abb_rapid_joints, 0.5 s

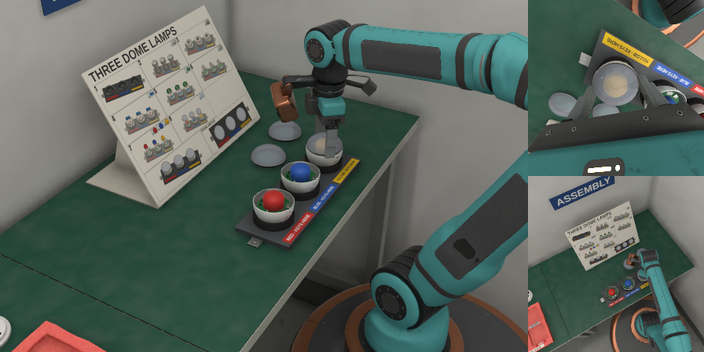R joints -1 -32 135 0 77 -59, 332 3 868, 0 0 -100, -86 51 0, 75. Camera -503 890 1612, 63 -54 -57, -65 -76 0
MoveAbsJ [-0.6,-31.7,134.6,0.0,77.0,-58.6], vmax, fine, tool0;
g_MoveTo 75.1;

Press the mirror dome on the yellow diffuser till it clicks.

MoveAbsJ [-0.5,-31.8,133.6,0.0,78.0,-58.6], vmax, fine, tool0;
g_MoveTo 87.1;
